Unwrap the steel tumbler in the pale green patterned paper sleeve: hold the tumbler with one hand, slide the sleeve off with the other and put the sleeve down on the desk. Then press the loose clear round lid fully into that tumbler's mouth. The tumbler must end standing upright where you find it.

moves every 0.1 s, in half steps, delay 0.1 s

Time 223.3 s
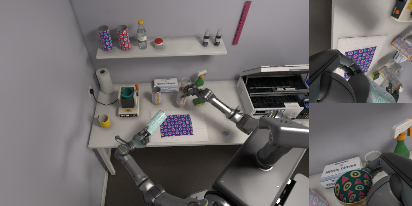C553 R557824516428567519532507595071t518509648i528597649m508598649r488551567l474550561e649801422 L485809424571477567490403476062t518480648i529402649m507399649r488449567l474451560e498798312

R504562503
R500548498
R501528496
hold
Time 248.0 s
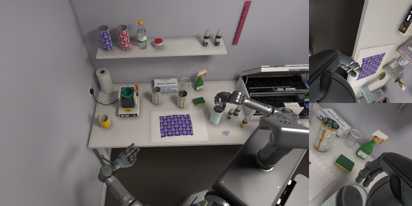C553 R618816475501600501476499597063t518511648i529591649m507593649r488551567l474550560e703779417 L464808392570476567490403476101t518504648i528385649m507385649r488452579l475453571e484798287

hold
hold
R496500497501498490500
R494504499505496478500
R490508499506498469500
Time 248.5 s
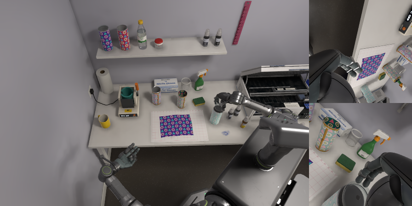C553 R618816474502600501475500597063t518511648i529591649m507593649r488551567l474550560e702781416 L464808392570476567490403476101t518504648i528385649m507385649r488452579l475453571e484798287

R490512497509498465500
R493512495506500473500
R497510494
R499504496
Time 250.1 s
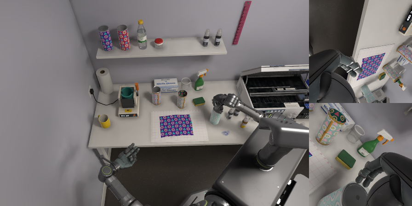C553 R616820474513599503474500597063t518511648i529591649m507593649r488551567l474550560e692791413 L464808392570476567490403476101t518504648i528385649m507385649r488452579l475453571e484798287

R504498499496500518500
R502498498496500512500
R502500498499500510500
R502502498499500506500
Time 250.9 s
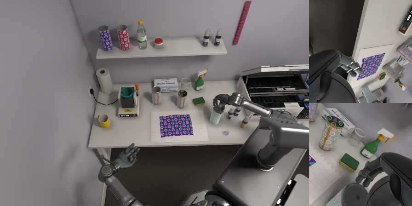C553 R617821474499600499474500597063t518511648i529591649m507593649r488551567l474550560e702783414 L464808392570476567490403476101t518504648i528385649m507385649r488452579l475453571e484798287

hold
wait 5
R501500496i497478495
hold
R502502498
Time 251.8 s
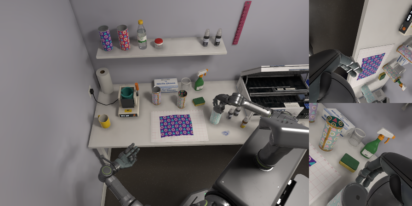C553 R617821474499600499474500597063t518511648i528591649m507593649r488551567l474550560e702783413 L464808392570476567490403476101t518504648i528385649m507385649r488452579l475453571e484798287

hold
R502500498
hold
hold
Rt502522498i499489498m501489498
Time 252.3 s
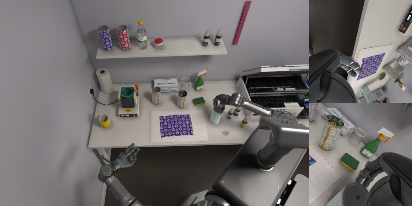C553 R617821474499600499474500597063t518511648i528591649m507593649r488551567l474550560e702783413 L464808392570476567490403476101t518504648i528385649m507385649r488452579l475453571e484798287

Rt500501500i500499500m500499500
Rt500499500i500501500m500501500
hold
Rt500501500i500501500m500501500
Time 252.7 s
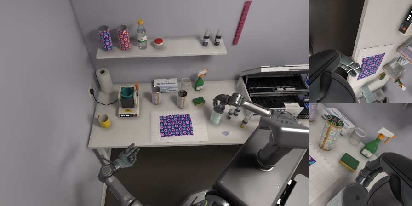C553 R617821474499600499474500597068t518508648i528593649m507594649r488551567l474550560e702783413 L464808392570476567490403476101t518504648i528385649m507385649r488452579l475453571e484798287

Rt501500500i500501500m500501500
Rt500497500i500505500m500505500r500500501l500500501
Rt500495500i500512500m500510500r500498505l500500503
Rt500497500i500510500m500510500r500499504l500498504
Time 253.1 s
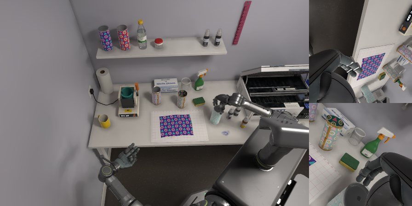C553 R617821474499600499474500597073t518507648i528596649m507598649r488551567l474550561e702783413 L464808392570476567490403476101t518504648i528385649m507385649r488452579l475453571e484798287

Rt500501500i500505500m501506500r500498508l501497507
Rt500503500m501501500l501498504
Rm500498500r500499505l500500503
Rt500502500m500498500l500500502
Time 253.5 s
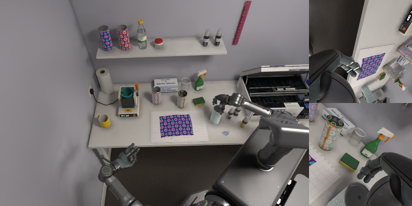C553 R617821474499600499474500597080t518506648i528604649m508605649r488548576l474548567e702783413 L464808392570476567490403476101t518504648i528385649m507385649r488452579l475453571e484798287

Rr500500502
R503494496
R505486497500500498500r500500502l501500501
R505480497
R505478497l501499501
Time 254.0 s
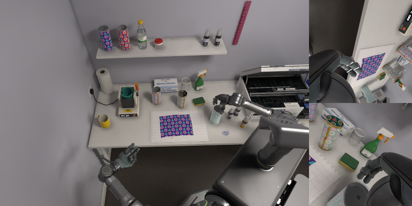C553 R617820474499600499474500597078t518507648i528604649m508604649r488548578l474547570e703782413 L464808392570476567490403476101t518504648i528385649m507385649r488452579l475453571e484798287

R503484496
R503490496l500499501
hold
hold
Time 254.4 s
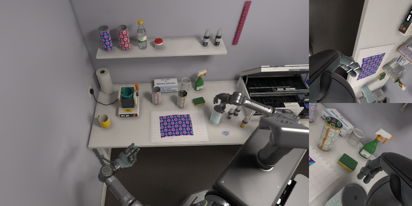C553 R618818474499600499474500597078t518508648i528604649m508604649r488548579l475546571e704780415 L464808392570476567490403476101t518504648i528385649m507385649r488452579l475453571e484798287

hold
Rt500503500i500497500m500496500
Rt500507500i500494500m500493500
Rt500510500i500491500m500490500
Rt500511500i500490500m500489500
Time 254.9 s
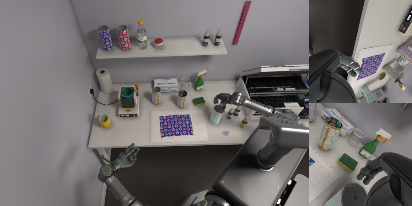C553 R618818474499600499474501597070t518512648i528599649m507599649r488548579l474546571e704780415 L464808392570476567490403476101t518504648i528385649m507385649r488452579l475453571e484798287

Rt500511500i500489500m500489500
Ri500495500m500495500
Rt500502500i500495500m500497500
Rt500498500i500498500
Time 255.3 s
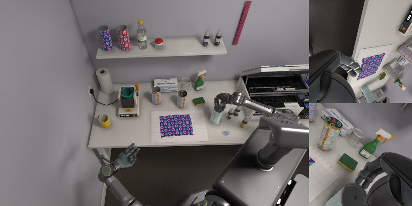C553 R618818474499600499474501597047t518523648i528589649m507588649r488548579l474546571e704780415 L464808392570476567490403476101t518504648i528385649m507385649r488452579l475453571e484798287

Rt500507499i499493499m500494499r500500498l501500499
Rt500501500i500499500m500499500r500500499l501500500
Rt500505499i500498499m500498499
Rt499498500i500503500m500502500r500500501
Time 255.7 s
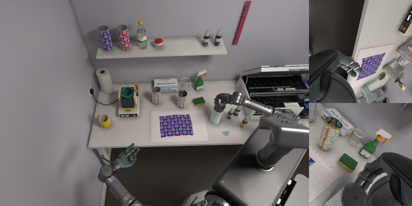C553 R618818474499600499474501597041t518526648i528585649m507585649r488548578l475546570e704780415 L464808392570476567490403476101t518504648i528385649m507385649r488452579l475453571e484798287

hold
hold
R502498498
R504500501
R506502503
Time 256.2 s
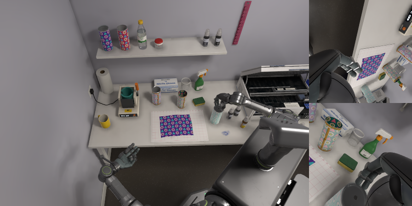C553 R618818474499600499474501597044t518525648i528587649m507586649r488548579l475546571e704780415 L464808392570476567490403476101t518504648i528385649m507385649r488452579l475453571e484798287

R504504501
R502508498
R500510498
R500512498
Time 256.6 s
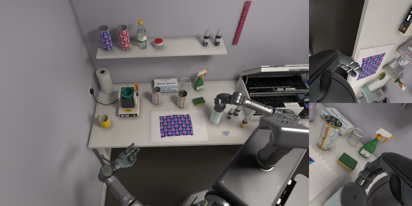C553 R619820475499600499474501597044t518525648i528587649m507586649r488548579l475546571e704780415 L464808392570476567490403476101t518504648i528385649m507385649r488452579l475453571e484798287

R500516498
R500522498m500501501
R502528498t501500501
R502534498i501500501
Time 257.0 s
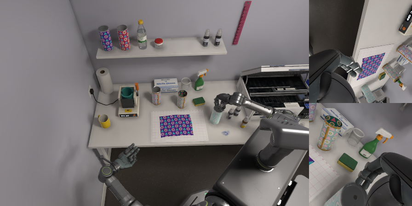C553 R618820475499600500474500596044t517524647i527586649m507586649r488548579l475546571e704780414 L464808391570476567490403476101t518504648i528385649m507385649r488452579l475453571e484797287

R502538498t502505500i501499500m500499500r500500499
R502540498t502512499i500496500m500495499r500500496l500500497
Rt503518497i500493499m500492498l501500497 L501500504
Rt503517497m500493498r500500496l501500497
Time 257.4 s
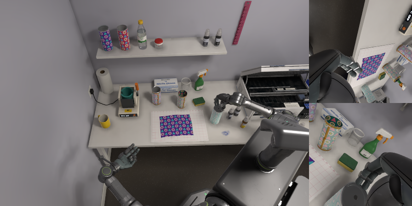C553 R618820475499600500474500596042t515525647i527587649m507584648r488548577l475546569e703781415 L464808391570476567490404476101t518504648i528385649m507385649r488452579l475453571e484797287

Rt504514498m500498500r500500497l501501497
Rt504510499i501494500m500503501r500500497
Rt504507499i501496500m500504501r500500497l500501497 L501498504
R506536499t504506500m500504501
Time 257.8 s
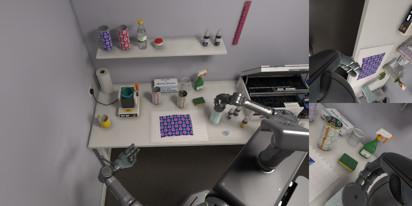C553 R618820475499600500474500596040t514526647i527587649m507581648r488548573l475547566e703781414 L464808391570476567490404476101t518504648i528385649m507385649r488452579l475453571e484797288

R506514499t504500500i501501500m500507501r499500500l501500500
R506494499t504490501i501510501m500514501r500500502l500500503
R504490499500500498500t503483501i501516501m500519501l500500504
R502488498t502482501i500517501m500518501r500500502l500499503 L502496498
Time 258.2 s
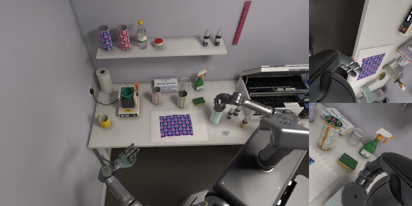C553 R618819475499600499474501597051t517522648i528591649m507591649r488548573l475547566e704780415 L464809392570476567490403476101t518504648i528385649m507385649r488452579l475453571e484798287

Ri500512500m500513500r500500502l500500502
R501492494t500496500i500503500m500504500r500500502l500500502
Rm501500500r500500502l500500502
Ri500498500m500498500r500500503 L500500498
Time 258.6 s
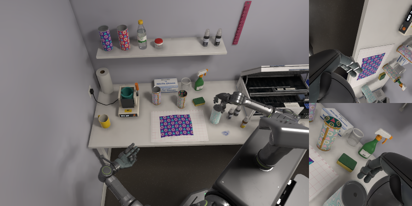C553 R619818475500600500474500597080t518507648i528605650m507606649r488548576l474547569e704779416 L464808392570476567490403476101t518504648i528385649m507385649r488452579l475453571e484798287

hold
R500500498m500499500l501500501
R500502498
R501506496
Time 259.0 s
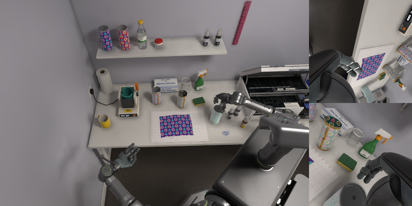C553 R618819475500600500474500597079t518507648i528604650m507604649r488548578l475547571e704780415 L464808392570476567490403476101t518504648i528385649m507385649r488452579l475453571e484798287

R501510496
R500514498
R500514498
R500512498
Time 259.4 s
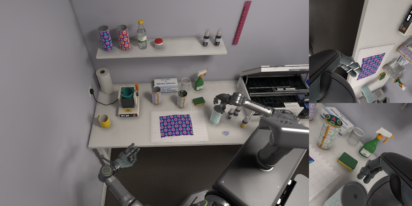C553 R619821475500600500474500597079t518507648i528604650m508604649r488548578l475547571e704781414 L464808392570476567490403476101t518504648i528385649m507385649r488452579l475453571e484798287

hold
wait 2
Rt500501500m500498500
Rt500504500i500496500m500495500
Rm500495500
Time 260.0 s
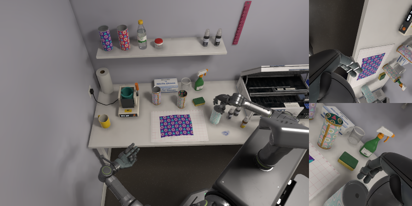C553 R619822475500600500474500597078t518507648i528604650m508603649r488548578l475547571e703782413 L464808392570476567490403476101t518504648i528385649m507385649r488452579l475453571e484798287

Rt500504500i500496500m500495500
Rt500504500i500496500m500495500
Rt500504500i500496500m500495500
Rt500499500i500496500m500501500
Rt500502500i500500499m500499500
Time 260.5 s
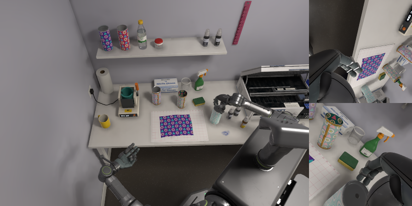C553 R618822475500600500474500597068t518512648i528598650m508597649r488548578l475547571e703782413 L464808392570476567490403476101t518504648i528385649m507385649r488452579l475453571e484798287

Rt500509499i499497499m500496499r500500498l500500498
Rt501516499i499495500m500492499r500500496l500500497
Rt501517499i499493500m500491498
Rt501517498i499491499m500489498r500500496l501501497
Rr500500497l501501497
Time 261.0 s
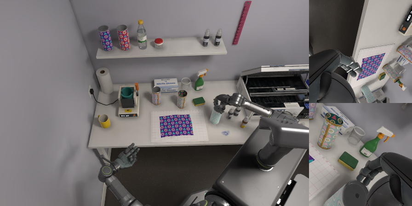C553 R618822475500600500474500597065t518514648i528597649m508597649r488548575l475547568e703782413 L464808392570476567490403476101t518504648i528385649m507385649r488452579l475453571e484798287

Rr500500497
Rr500501497l500500497
hold
Ri500492500r500501497l500500497
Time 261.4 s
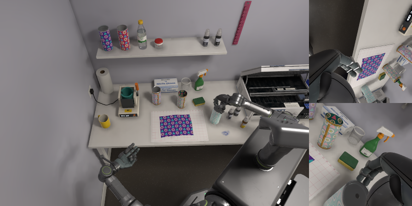C553 R618822475500600500474500597065t518513648i528596649m508596649r489548571l475548564e703782413 L464808392570476567490403476101t518504648i528385649m507385649r488452579l475453571e484798287

R501496496
R501492496t500517499r499501497l500501498
R500490498
R500490498
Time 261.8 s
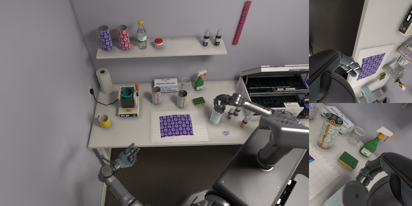C553 R619822475500600500474500597065t518513648i529596649m508596649r488549568l474548562e703782413 L464808392570476567490403476101t518504648i528385649m507385649r488452579l475453571e484798287

Rt500518498m500491498r500502499l500501499
hold
hold
hold
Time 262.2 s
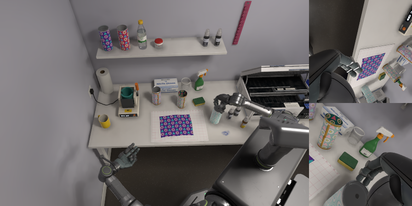C553 R619821475500600500474500597065t518513648i529596649m508596649r488551567l474550561e703782413 L464808392570476567490403476101t518504648i528385649m507385649r488452579l475453571e484798287

hold
hold
R500498498
R500500498
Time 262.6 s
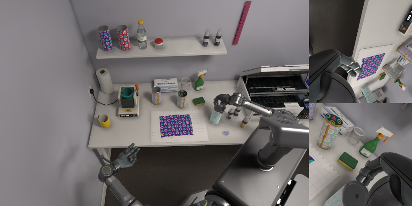C553 R619821475500600500474500597065t518513648i529596649m508596649r488551567l474550561e703782413 L464808392570476567490403476101t518504648i528385649m507385649r488452579l475453571e484798287

R501502496
R501502496
hold
hold
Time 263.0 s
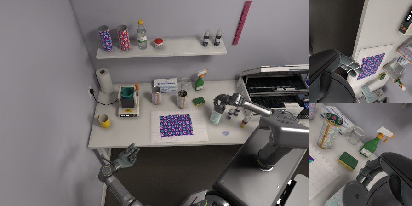C553 R619822475500600500474500597065t518514648i529596649m508596649r488551567l474550561e703782413 L464808392570476567490403476101t518504648i528385649m507385649r488452579l475453571e484798287

Rt501509500i499496500m500495500
Rt501500500i500499500m500499500
Rt500499500i500501500m500501500
hold
Rt499500500i500501500m500501500
Rt500499500i500501500m500501500
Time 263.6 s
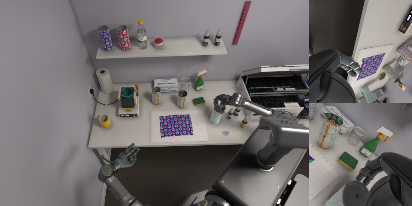C553 R619822475500600500474500597068t517512648i529598649m508598649r488551567l474550561e703782413 L464809392570476567490403476101t518504648i528385649m507385649r488452579l475453571e484798287

Rt500495500i500505500m500505500r500500501l500500501
Rt501493500i500508500m500510500r500498505l500499502
Rt501491500i499510500m500513500r500498504l501498506
Rm500508500r500498508l501499504
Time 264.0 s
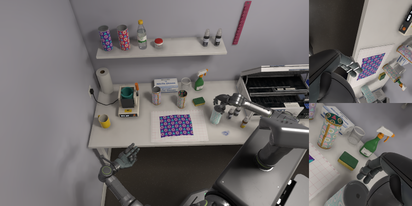C553 R619822475500600500474500597080t518506648i529604649m508605649r488550569l474549562e703782413 L464808392570476567490403476101t518504648i528385649m507385649r488452579l475453571e484798287

Rm500503500l501498506
Rt500499500m500499500r500499505l501499505
Ri500501500l501498503
Rr500500502l500500502
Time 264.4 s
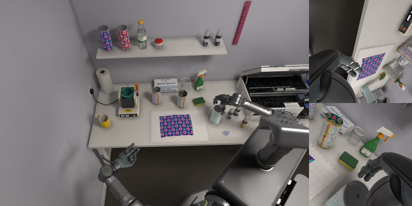C553 R619822475500600500474500597090t518501648i528609649m508610649r488548576l475547569e703782413 L464808392570476567490403476101t518504648i528385649m507385649r488452579l475453571e484798287

Rr500500502
Rl500500501
R500490498
R500476498
R494456497502500500500
R487434494506500501500
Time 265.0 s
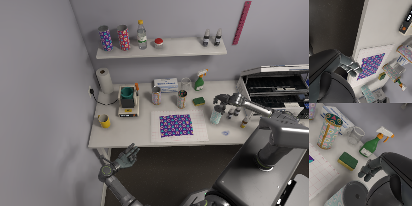C553 R619821475500600500474500597090t518501648i528610649m508610649r488548579l475546571e704781414 L464808392570476567490403476101t518504648i528385649m507385649r488452579l475453571e484798287

R467424487512500504500
R446422483518500504500
R432430479524500505500
R428440478524500503500
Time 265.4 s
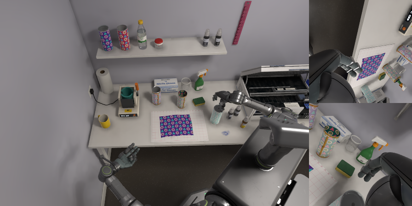C553 R614809474498600506474494596090t518501648i528610649m508610649r488548579l475546571e701780418 L464808392570476567490403476101t518504648i528385649m507385649r488452579l475453571e484798287

R440454482520500503500
R456466486516500502500
R475478491
hold
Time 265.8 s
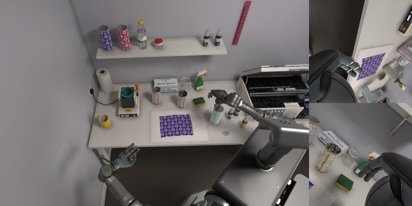C553 R603801472496598518474482595090t518501648i528610649m508610649r488548579l475546571e686792416 L464809392570476567490403476101t518504648i528385649m507385649r488452579l475453571e484798287

R497496495
hold
hold
L500498498
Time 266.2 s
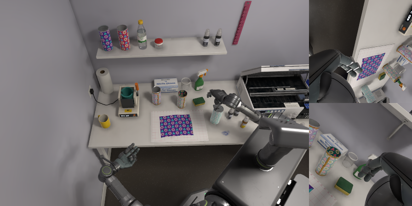C553 R601800471496598520474480595090t518501648i528610649m508610649r488548579l475546571e683794415 L464808392570476567490403476101t518504648i528385649m507385649r488452579l475453571e484798287

hold
hold
hold
hold
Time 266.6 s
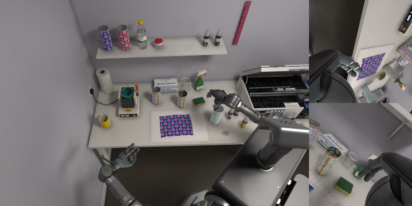C553 R601800471496598520474480595090t518501648i528610649m508610649r488548579l475546571e683794415 L464808392570476567490403476101t518504648i528385649m507385649r488452579l475453571e484798287

hold
hold
hold
hold
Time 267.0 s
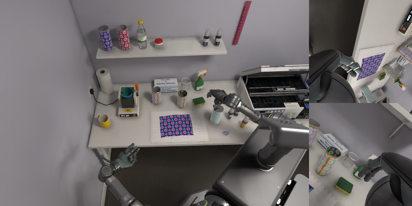C553 R601800471496598520474480595090t518501648i528610649m508610649r488548579l475546571e683794415 L464808392570476567490403476101t518504648i528385649m507385649r488452579l475453571e484798287

done
